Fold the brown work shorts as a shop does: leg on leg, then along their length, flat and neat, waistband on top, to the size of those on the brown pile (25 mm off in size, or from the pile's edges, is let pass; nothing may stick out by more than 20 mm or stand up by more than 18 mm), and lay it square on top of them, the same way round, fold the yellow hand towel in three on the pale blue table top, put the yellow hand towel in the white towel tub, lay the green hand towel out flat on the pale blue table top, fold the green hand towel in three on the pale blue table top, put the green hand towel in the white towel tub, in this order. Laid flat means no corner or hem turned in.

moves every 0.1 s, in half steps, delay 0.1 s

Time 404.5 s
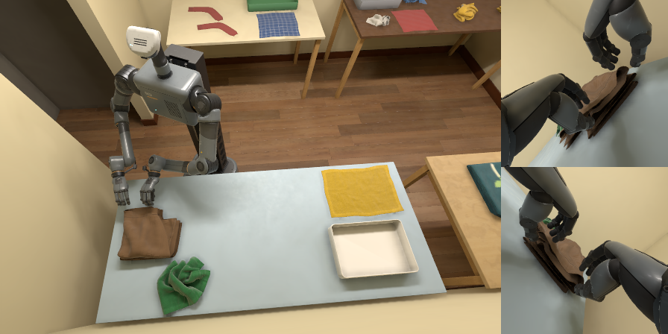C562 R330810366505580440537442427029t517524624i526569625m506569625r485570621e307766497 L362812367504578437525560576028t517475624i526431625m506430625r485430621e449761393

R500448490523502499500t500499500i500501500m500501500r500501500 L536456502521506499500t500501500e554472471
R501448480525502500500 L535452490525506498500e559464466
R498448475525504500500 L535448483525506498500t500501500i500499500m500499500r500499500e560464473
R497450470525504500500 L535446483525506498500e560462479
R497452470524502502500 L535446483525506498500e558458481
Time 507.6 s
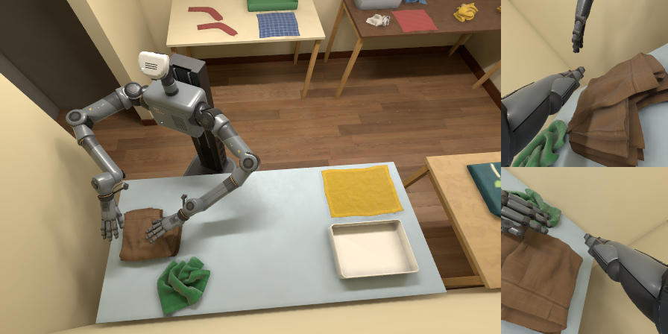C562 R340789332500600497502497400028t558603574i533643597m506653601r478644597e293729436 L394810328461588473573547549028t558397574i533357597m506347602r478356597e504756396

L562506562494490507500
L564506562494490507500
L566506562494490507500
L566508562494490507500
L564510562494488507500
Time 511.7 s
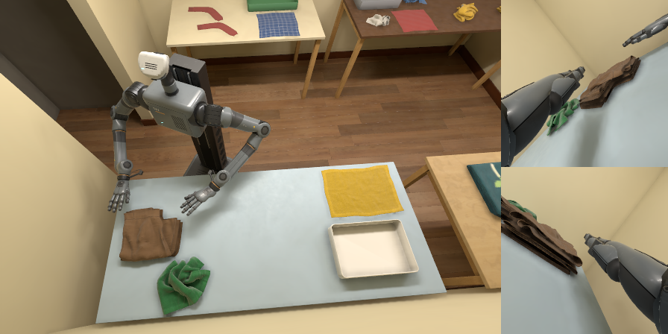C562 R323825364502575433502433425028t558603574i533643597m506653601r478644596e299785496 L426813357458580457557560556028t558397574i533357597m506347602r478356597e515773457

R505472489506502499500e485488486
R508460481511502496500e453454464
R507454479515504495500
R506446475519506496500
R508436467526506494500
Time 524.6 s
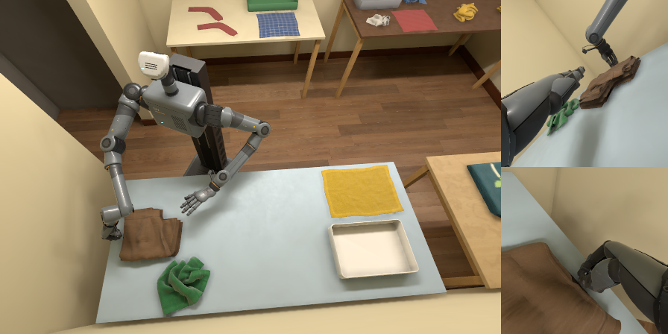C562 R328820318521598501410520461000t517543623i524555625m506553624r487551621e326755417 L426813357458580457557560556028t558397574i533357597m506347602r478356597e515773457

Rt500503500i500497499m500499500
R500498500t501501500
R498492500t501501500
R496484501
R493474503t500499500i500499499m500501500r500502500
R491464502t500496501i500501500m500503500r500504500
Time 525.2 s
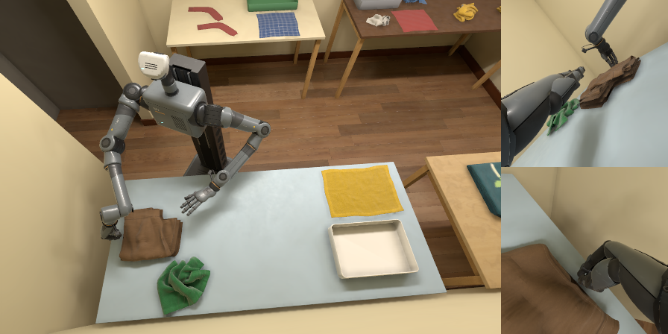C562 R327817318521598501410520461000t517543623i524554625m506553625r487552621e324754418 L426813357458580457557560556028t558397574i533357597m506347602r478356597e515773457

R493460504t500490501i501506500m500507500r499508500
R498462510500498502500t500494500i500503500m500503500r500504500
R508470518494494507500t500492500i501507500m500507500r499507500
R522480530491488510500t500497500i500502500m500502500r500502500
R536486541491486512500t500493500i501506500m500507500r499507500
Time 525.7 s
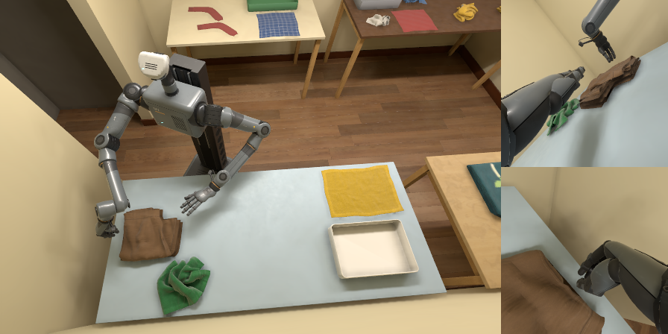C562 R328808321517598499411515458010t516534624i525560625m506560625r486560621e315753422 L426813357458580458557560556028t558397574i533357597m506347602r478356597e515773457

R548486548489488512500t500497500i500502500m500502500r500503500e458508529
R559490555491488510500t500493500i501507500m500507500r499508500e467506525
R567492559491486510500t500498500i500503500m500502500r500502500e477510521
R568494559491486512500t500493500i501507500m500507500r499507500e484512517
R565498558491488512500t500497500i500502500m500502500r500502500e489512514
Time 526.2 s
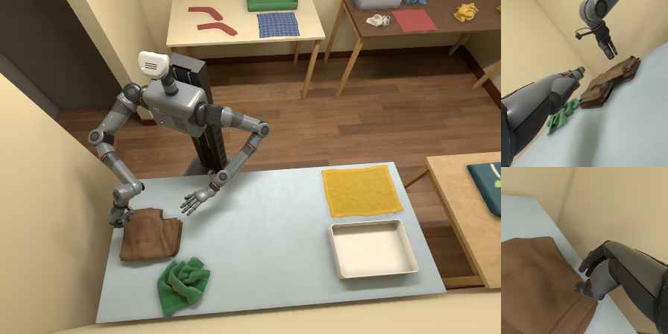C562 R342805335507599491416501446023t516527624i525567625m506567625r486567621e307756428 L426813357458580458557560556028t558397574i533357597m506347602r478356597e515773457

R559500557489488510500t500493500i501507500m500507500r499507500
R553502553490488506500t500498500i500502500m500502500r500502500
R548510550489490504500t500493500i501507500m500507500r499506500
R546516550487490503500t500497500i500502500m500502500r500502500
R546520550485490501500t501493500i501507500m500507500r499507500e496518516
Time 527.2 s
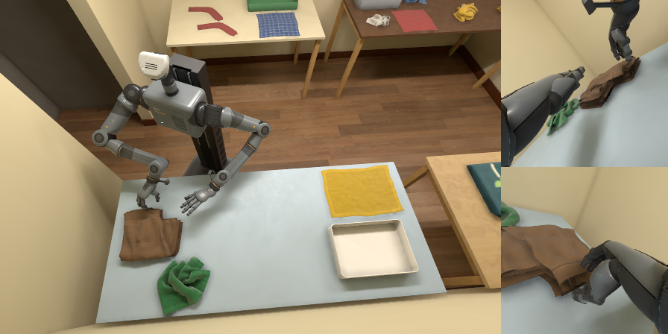C562 R368812361502595468427480434051t517513624i527580625m506581625r484581621e305766436 L426813357458580457557560556028t558397574i533357597m506347602r478356597e516773457

R513512515t500497500i500503500m500503500r500503500
R508506508498498500500
Ri500501500m500501500
hold
hold
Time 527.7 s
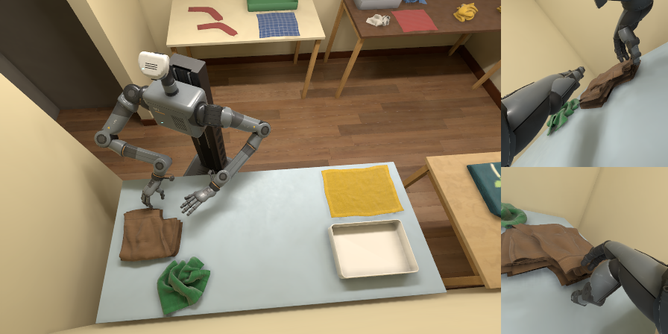C562 R370814364503594466429478433057t517510624i527583625m506584625r484584621e305767436 L426813357458580457557560556028t558397574i533357597m506347602r478356597e516773457

R496508499
R495518497
R495524497
R495526497
R493524494e502500499
R495518497500502500500
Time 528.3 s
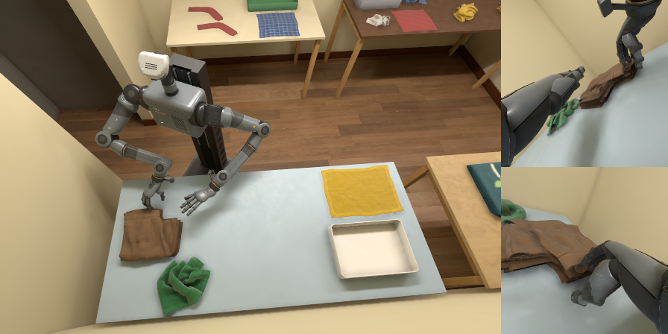C562 R369819363503594466429478433057t517510624i527583625m506584625r484584621e306769437 L426813357458580457557560556028t558397574i533357597m506347602r478356597e516773457

R498510500
R500504500
hold
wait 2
R500504500
R500506500
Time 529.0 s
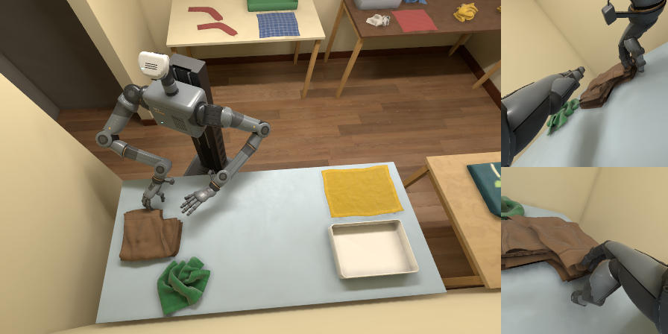C562 R368821363503594466428478434057t517510624i527583625m506584625r484584621e306769437 L426813357458580457557560556028t558397574i533357597m506347602r478356597e516773457

R500506500
R500506500
R500506500
R500506500
R500508500502498500500
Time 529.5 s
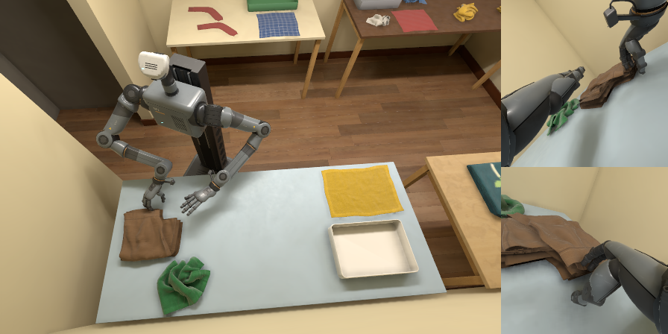C562 R369823363503594466428478434057t517510624i527583625m506584625r484584621e306770437 L426813357458580457557560556028t558397574i533357597m506347602r478356597e516773457

R500508500
R498506500
R500506500
R500508500
R500500500
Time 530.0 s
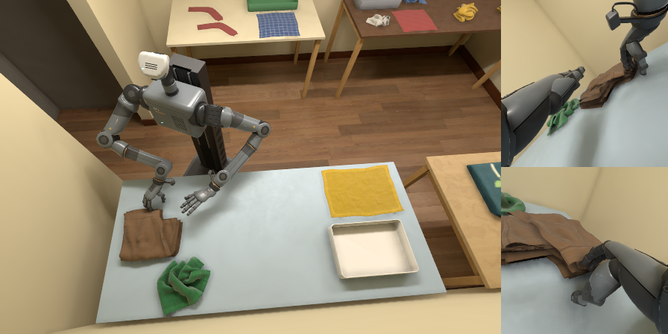C562 R369824363503594466429478433057t517510624i527583625m506584625r484584621e306770438 L426813357458580457557560556028t558397574i533357597m506347602r478356597e516773457

R500496500500500500500
hold
hold
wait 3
R504502499
R508502500
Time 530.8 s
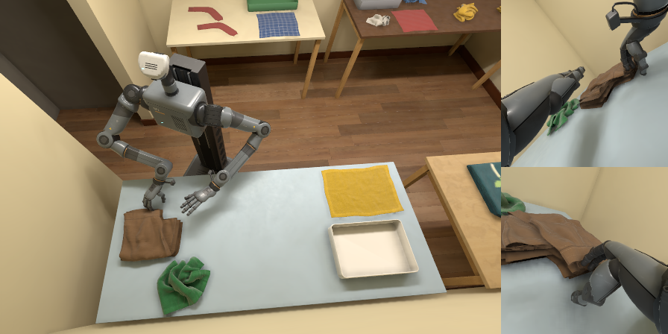C562 R369824363503594466429478433057t517510624i527583625m506584625r484584621e307770437 L426813357458580457557560556028t558397574i533357597m506347602r478356597e516773457

R514502501m500499500
R518500502
R520500503
R520502503
R514502501498500500500m500499499
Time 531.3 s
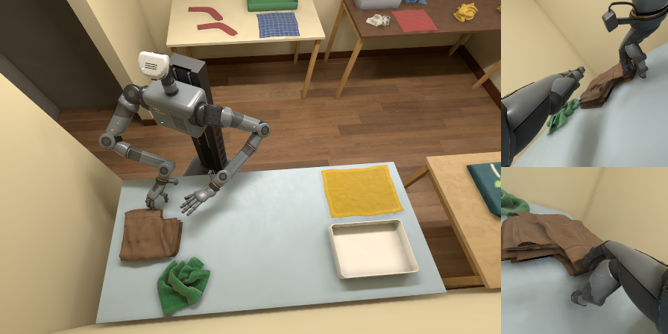C562 R373824363503594466429478433057t517510624i527584625m506583625r484584621e310772436 L426813357458580457557560556028t558397574i533357597m506347602r478356597e516773457

R510500500
R506500501m500501500
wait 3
Ri500499500
hold
R500494508
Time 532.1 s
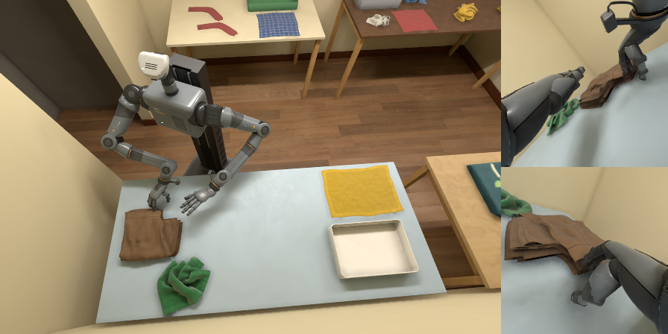C562 R375824363503594466429478433058t517510624i527584625m506584624r484584621e311773435 L426813357458580457557560556028t558397574i533357597m506347602r478356597e516773457

R500486516
R498476524i500498500
R496466528i500499500e485488505
R494460525e483486502
R493458521502502500500i500501500e485488503
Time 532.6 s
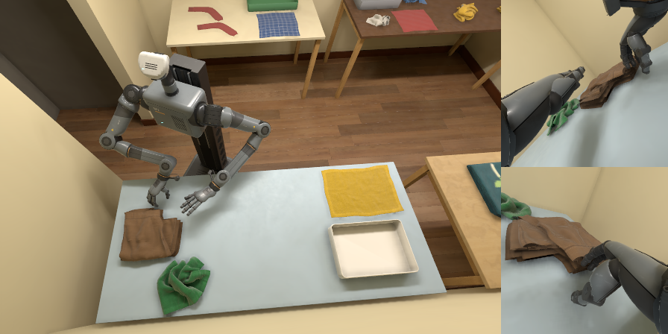C562 R374818369503594465429478433057t517510624i527583625m506584624r484584621e307771437 L426813357458580457557560556028t558397574i533357597m506347602r478356597e516773457

R494464515e487490503
R495474511
R497486505500500500500
hold
hold
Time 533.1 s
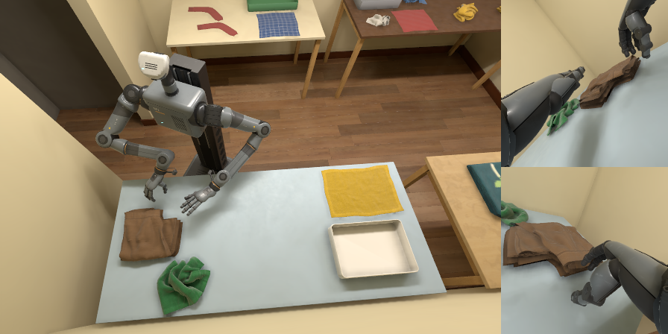C562 R373811372503594466428478434057t517510624i527583625m506584624r484584621e306769437 L426813357458580457557560556028t558397574i533357597m506347602r478356597e516773457

hold
Lt500501501i500502501m500501501
Lt500505506i499508508m500520516r501510509
Lt497512513i498519516m500576521r505549524
Lt490518516i497524518m500606485r509594503
Lt480518513i498519513m500584448r507592455
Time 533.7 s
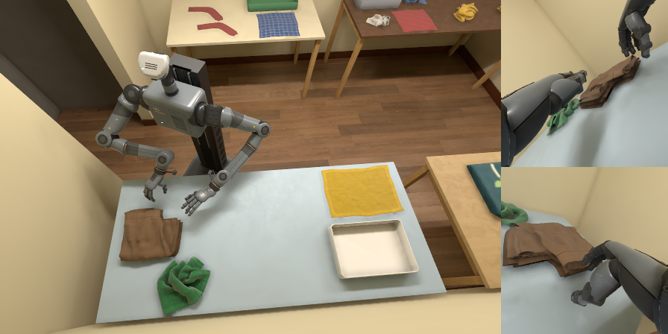C562 R373811372503594466428478434057t517510624i527583625m506584624r484584621e306769437 L426813357458580457557560556000t554408586i531375612m506425621r484410620e516773457

Lt483516510m500536448r504553443
Lt489506502i499507504
Lt496504503i499506503m500501493
Lt498501500m500499494r500499494
L499498498500500498500t499502502
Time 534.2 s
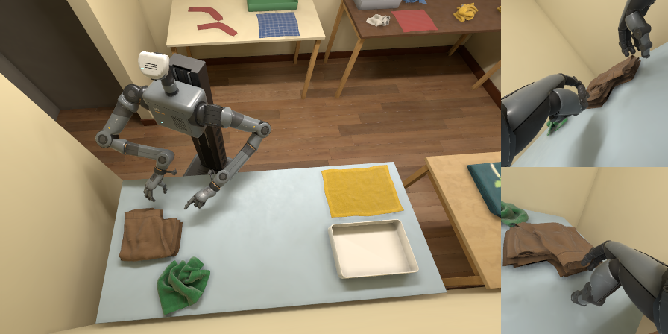C562 R373811372503594466428478434057t517510624i527583625m506584624r484584621e306769437 L426813357458580457557560556000t536422595i530389621m506461568r487463562e516773457

L497496493503500497500t499501499
L493490484508500494500
L488484473511502490500
L481482465516502485500
L475484459519502482500
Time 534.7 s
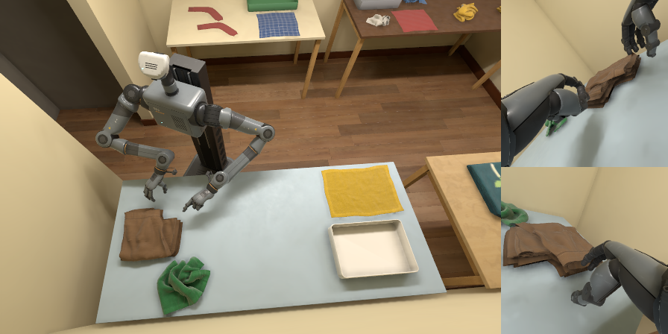C562 R373811372503594466428478434057t517510624i527583625m506584624r484584621e306769437 L423810353464586465562550560000t535423594i530390621m506460565r487462559e522760437

L473488457517502481500
L477490458517502481500
L478490460516500483500e470428409
L478490460514500483500e468454427
L476494464514502485500
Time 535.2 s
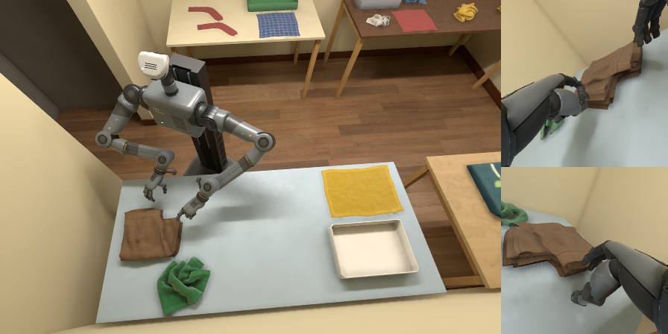C562 R373811372503594466428478434057t517510624i527583625m506584624r484584621e306769437 L417809342479596480570529565000t535423594i530390621m506460565r487462559e517738408

L472504463511502488500
L464518461506500493500
L460534462
L463546465
L470544470
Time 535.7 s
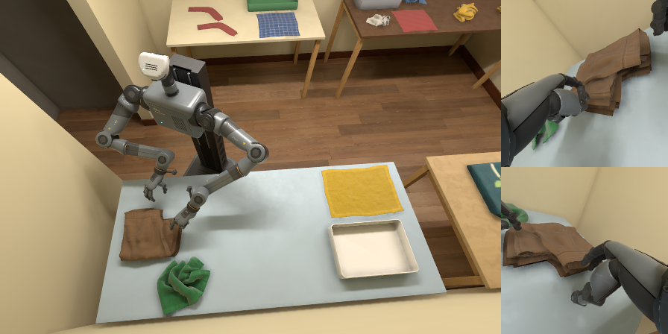C562 R373811372503594466428478434057t517510624i527583625m506584624r484584621e306770437 L408816332485598486572521566000t535423594i530390621m506460565r487462559e508746396

L480530481
L488516491
hold
L500500500500500500500
hold
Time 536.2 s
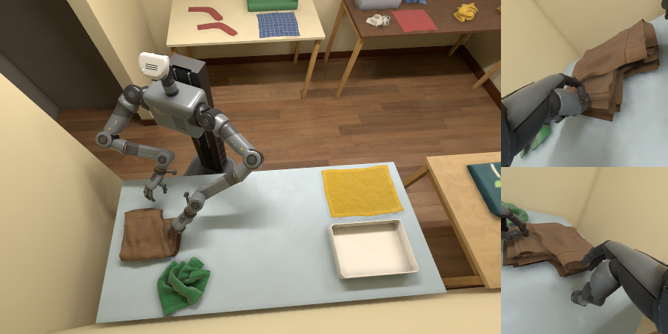C562 R373811372503594466428478434057t517510624i527583625m506584624r484584621e306770437 L405820329485598486572521566000t535423594i530390621m506460565r487462559e505751394

hold
hold
Re501488502 L497500497
L491500494
L483502492
L480504489
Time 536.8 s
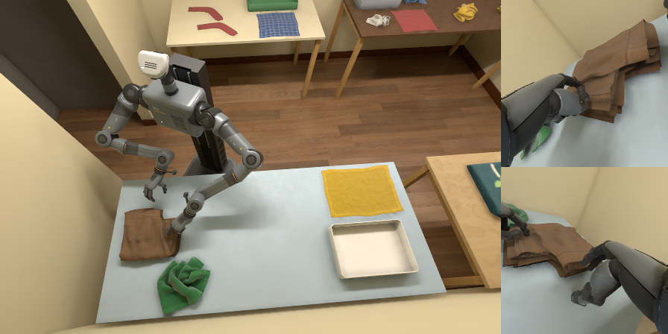C562 R373811372503594466428478434057t517510624i527583625m506584624r484584621e306768438 L404820328485598486572521566000t535423594i530390621m506460565r487462559e503751393

L476500488
L478502489
L481500492
L487500495
hold
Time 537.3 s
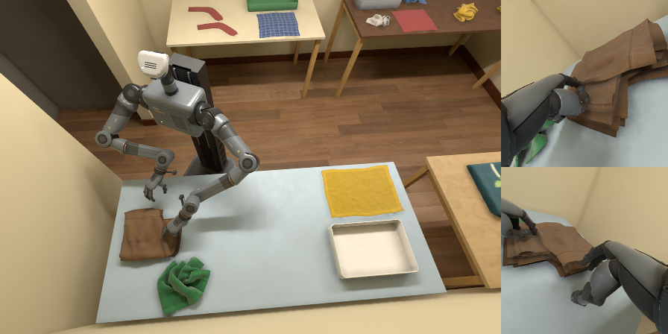C562 R373811372503594466428478434057t517510624i527583625m506584624r484584621e306768438 L398821326485598486572521566000t535423594i530390621m506460565r487462559e499754390

L498500500
hold
hold
L500498500
L500498500502500499500
L498496500505500497500
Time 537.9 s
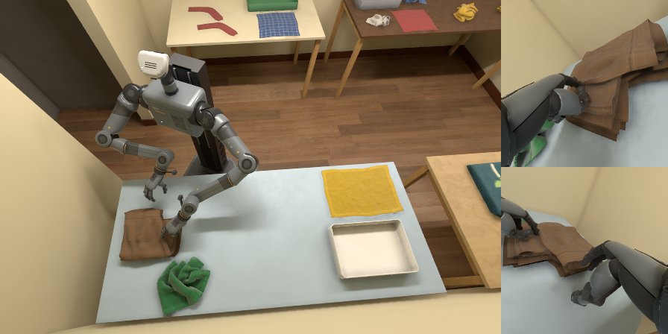C562 R373811372503594466428478434057t517510624i527584625m506584624r484584621e306768438 L398821325485598487572520566000t535423594i530390621m506460565r487462559e498754390

L498496500505500495500
L498496500506500493500
L498494500506500493500
L498494500506500493500
L496494499508500494500
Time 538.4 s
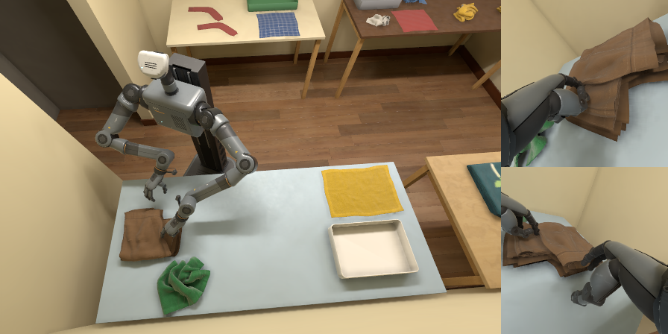C562 R373811372503594466428478434057t517510624i527583625m506584624r484584621e306768438 L397820325491599492573512567000t535423594i530390621m506460565r487462559e496750386

L496494499508500494500
L496494499506500493500
L498496500503500495500
L500498500503500497500
hold
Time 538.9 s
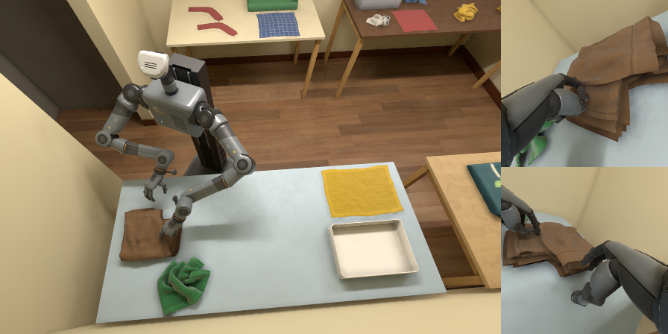C562 R373811372503594466428478434057t517510624i527584625m506584624r484584621e306768438 L397819325496600497573505568000t535423594i530390621m506460565r487462559e494747384

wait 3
L500502500
L500504500
L500506500
L500506500
L500506500
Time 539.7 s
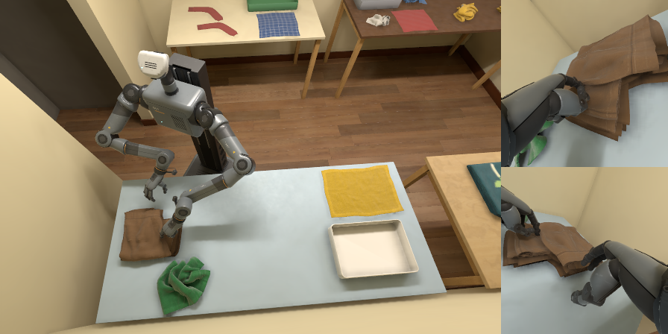C562 R373811372503594466428478434057t517510624i527583625m506584624r484584621e306768438 L397819325496600497573505568000t535423594i530390621m506460565r487462559e494748384

L500506500
L500506500
hold
hold
hold
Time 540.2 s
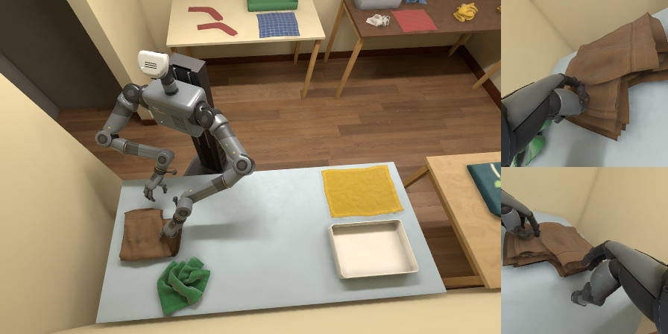C562 R373811372503594466428478434057t517510624i527583625m506584624r484584621e306768438 L397821325496600497573505568000t535423594i530390621m506460565r487462559e494748384

L502500500
L506500501
L511502505
L515502506i500501500
L518500504
L518500504
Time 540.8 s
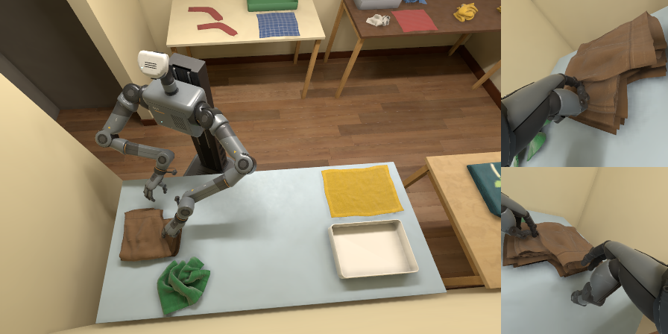C562 R373811372503594466428478434057t517510624i527583625m506584624r484584621e306768438 L400821326496600497573505568000t535423594i530390620m506460565r487462559e496747385

L513502505
L507500504498500500500
L504500501
hold
hold
hold
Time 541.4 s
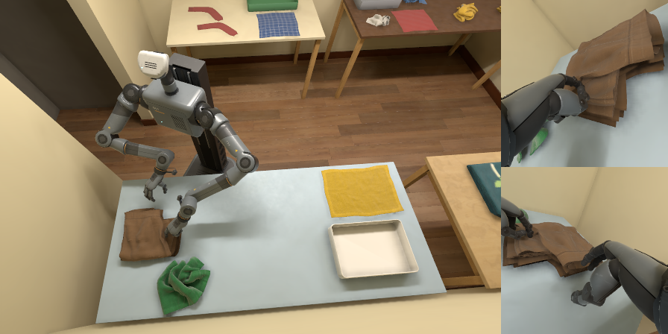C562 R373811372503594466428478434057t517510624i527583625m506584624r484584621e306768438 L402821327496600496573506568000t535423594i530390620m506460565r487462559e498747387

L500496500
L500492500502500499500
L496488499
L492488498
L487490495
L481496494
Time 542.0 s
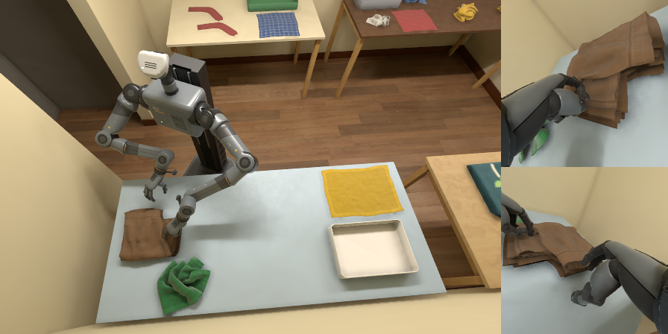C562 R373811372503594466428478434057t517510624i527583625m506584624r484584621e306768438 L401819326497600497574505568000t535423594i529390620m506460565r487462559e497746385

L477500493
L477502495
L482506496
L490512498
L496512501i500499500
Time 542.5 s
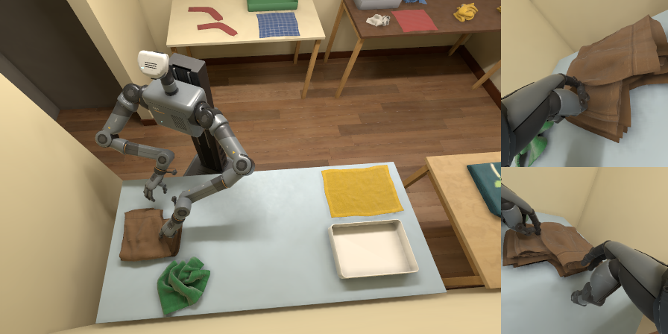C562 R373811372503594466428478434057t517510624i527583625m506584624r484584621e306768438 L396819325497600497573504568000t535423594i529391621m506460565r487462559e493748383

L500510502
hold
L500502500
hold
Li500501500
hold
L500502500
hold
L500502500
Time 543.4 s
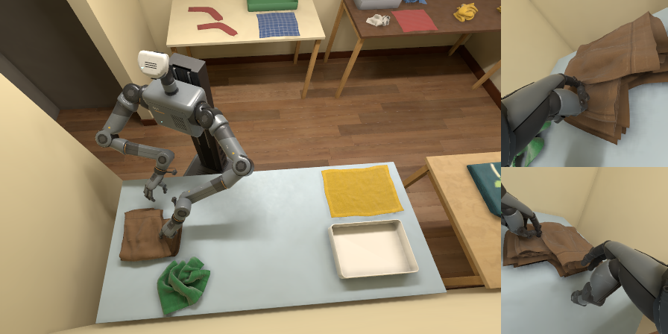C562 R373811372503594466428478434057t517510624i527583625m506584624r484584621e306768438 L396821325496600497573505568000t535423594i530390620m506460565r487462559e492749383

L500502500i500501501
L498504500
hold
L500502500
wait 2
Li500501500
L500502500
L502504500
L506504501
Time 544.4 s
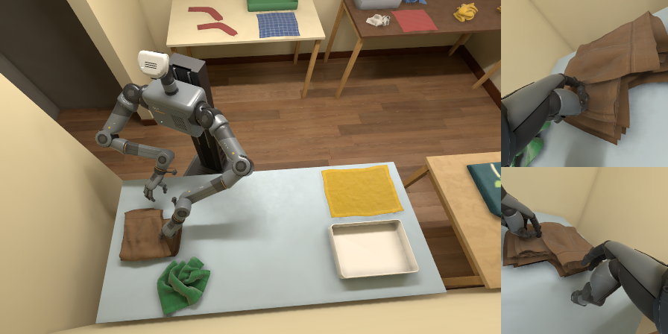C562 R373811372503594466428478434057t517510624i527584625m506584624r484584621e306768438 L396822325496600497573505568000t535423594i530390621m506460565r487462559e492750383

L508502502
L508502502
L510504502
L510504502
L510502500
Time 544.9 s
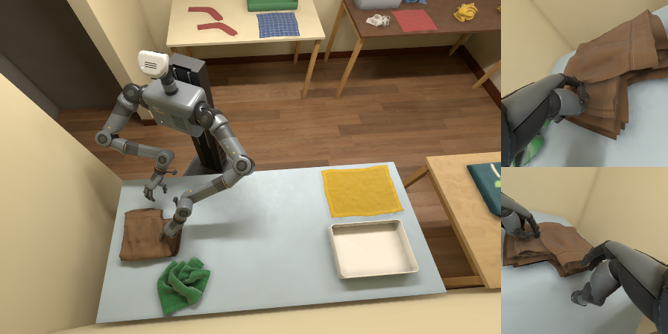C562 R373811372503594466428478434057t517510624i527584625m506584624r484584621e306768438 L398822325496600497574505568000t535423594i530389620m506460565r487462559e494749384

L510502500i500502501
L510504502i500503501
L510504502
L508504502
L506504501i500504501
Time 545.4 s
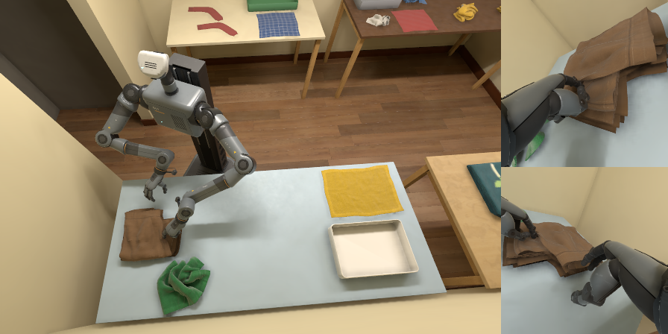C562 R373811372503594466428478434057t517510624i527583625m506584624r484584621e306768438 L400823326496600497574505568000t535423594i530389620m506460565r487462559e496749385

hold
L502502500
L502504500i500504502
hold
hold
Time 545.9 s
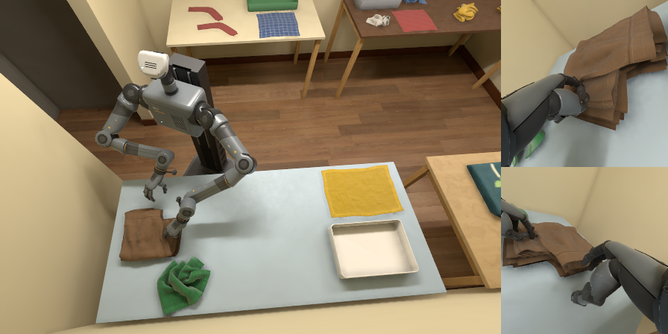C562 R373811372503594466428478434057t517510624i527583625m506584624r484584621e306768438 L401823326496600497574505568000t535423594i530390621m506460565r487462559e496749386

hold
L502488500
L504476501
L506464499
L506456499i500499500
L504460501i500497499
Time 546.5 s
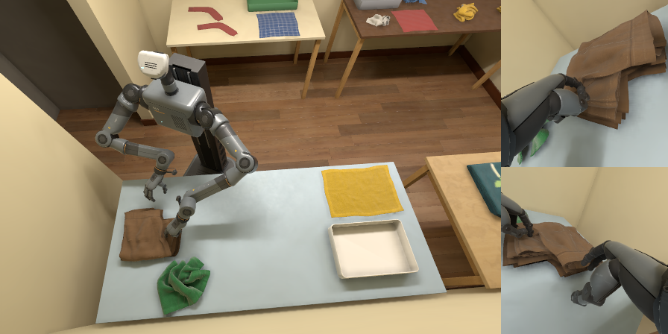C562 R373811372503594466428478434057t517510624i527583625m506584624r484584621e306768438 L402817326497600497573505568000t535423594i529393622m506460565r487462559e498744386

L504470501
L504482499
hold
hold
hold
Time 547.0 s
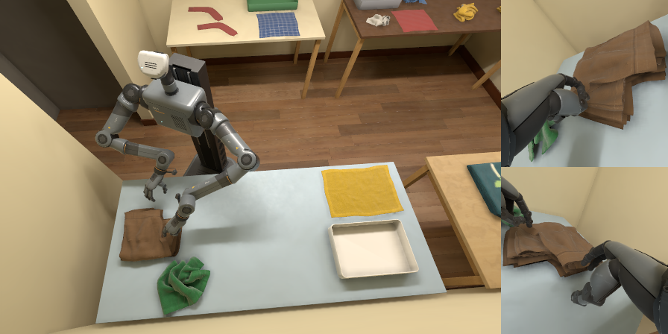C562 R373811372503594466428478434057t517510624i527584625m506584624r484584621e306768438 L403812326497600497573505568000t535423594i529390621m506460565r487462559e499741386

Lt500502503m500500501
Lt499515516i500501501m500502512r500502505
Lt493544530i500502502m500489540r501501527
Lt487570526i500503502m500458555r499479554
Lt486567513i500503502m500435544r496443554
Lt488550499m500445519r495432531
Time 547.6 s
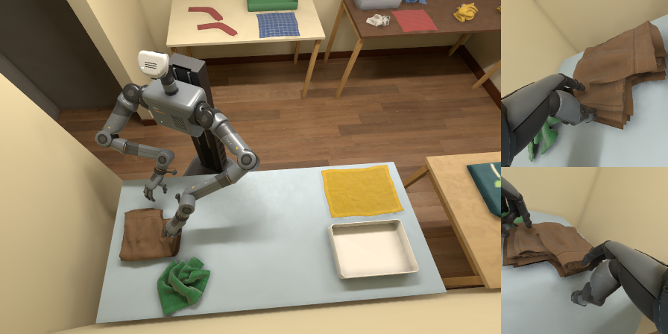C562 R373811372503594466428478434057t517510624i527583625m506584624r484584621e306768438 L403812326497600497574504568062t524487627i529392623m506424623r486443614e499741386

Lt493526495r496457508
Lm500490499r498482498
Lr499491499
Lt499501500i500499500r499494499
L498500500
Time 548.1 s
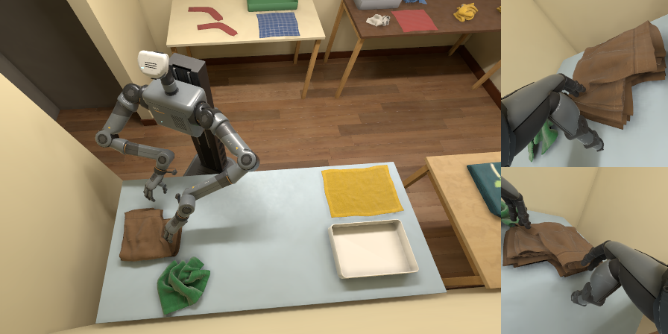C562 R373811372503594466428478434057t517510624i527583625m506584624r484584621e306768438 L403812326497600497574504568096t517513622i529395624m506394625r482394621e499741386

L496498499t500498501i500501500m500501500r500501500
L495498497500502500500
L491498496500504500500t500496501i500503501m500504500r500504500
L489498495500504500500
L487496493500504500500t500497501i499505501m500503500r500503500
